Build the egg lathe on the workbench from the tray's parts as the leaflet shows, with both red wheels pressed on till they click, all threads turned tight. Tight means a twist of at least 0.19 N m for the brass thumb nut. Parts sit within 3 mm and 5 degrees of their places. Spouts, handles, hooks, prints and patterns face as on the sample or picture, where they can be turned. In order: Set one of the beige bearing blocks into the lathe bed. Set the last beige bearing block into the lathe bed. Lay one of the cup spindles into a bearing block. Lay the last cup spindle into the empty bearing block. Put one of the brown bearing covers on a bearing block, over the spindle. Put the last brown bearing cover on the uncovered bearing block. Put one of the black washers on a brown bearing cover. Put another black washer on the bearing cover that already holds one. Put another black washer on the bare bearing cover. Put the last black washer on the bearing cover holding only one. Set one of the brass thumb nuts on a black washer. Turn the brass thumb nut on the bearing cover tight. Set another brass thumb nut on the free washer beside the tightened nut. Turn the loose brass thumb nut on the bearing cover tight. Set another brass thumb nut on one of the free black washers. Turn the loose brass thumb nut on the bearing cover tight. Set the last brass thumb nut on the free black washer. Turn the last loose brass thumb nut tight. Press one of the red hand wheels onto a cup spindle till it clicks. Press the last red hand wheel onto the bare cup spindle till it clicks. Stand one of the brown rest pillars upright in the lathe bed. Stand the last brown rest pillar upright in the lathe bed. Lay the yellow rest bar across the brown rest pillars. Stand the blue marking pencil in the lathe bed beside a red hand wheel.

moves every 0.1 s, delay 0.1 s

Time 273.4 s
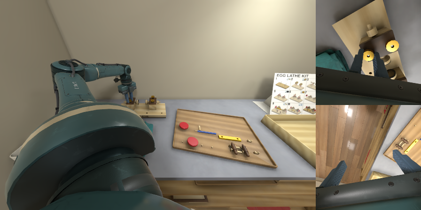C535 R608544268500600500446500584110e598500194 L449600406499600499566501575023e424531337 E557534

hold
hold
hold
L500500500500503500500
L500500500500508500500
L500500500500511500500
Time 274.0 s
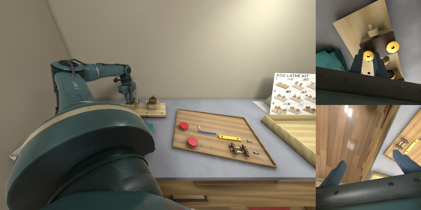C535 R608544268500600500446500584110e598500194 L449600406499600499559501581023e424530337 E557534

L500500500500512500500
hold
L500500500500504500500
hold
hold
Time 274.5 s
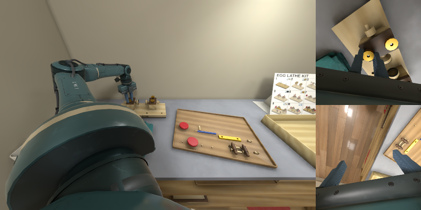C535 R608544268500600500446500584110e598500194 L449600406499600499569501573023e424531337 E557534

L500500500500501500513
hold
hold
L500500500500501500500
hold
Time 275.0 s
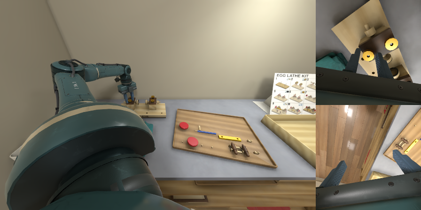C535 R608544268500600500446500584110e598500194 L449600406499600499569501572036e424531337 E557534

hold
L501489500
L504478498
L517477489501501500500
L533483479503503501500
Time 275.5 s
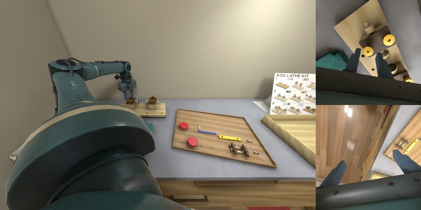C535 R608544268500600500446500584110e598500194 L450594405499600499570501572036e423530337 E557534

L544492474508506502500
L549499472512509503526
L550504471513512503500
L551506471514513504500
L551507471515513505500
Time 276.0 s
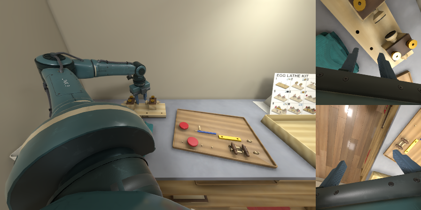C534 R608544268500600500446500584110e598500194 L474593391495598518580493559050e421525333 E557534

L551507471515512506500
L551507471514512507500
L550508472514512507500
L550508472514511508500
L550508473515511509500
